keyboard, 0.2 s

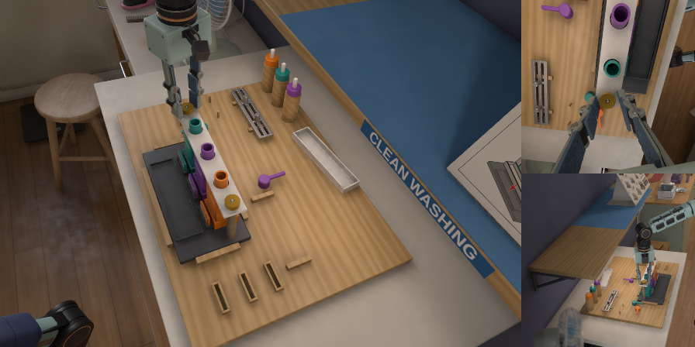R -108 512 583, 0 100 0, -67 0 -74, 34. Base. Camera 671, 6 78 62, 100 -8 0

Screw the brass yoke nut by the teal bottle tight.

> q25
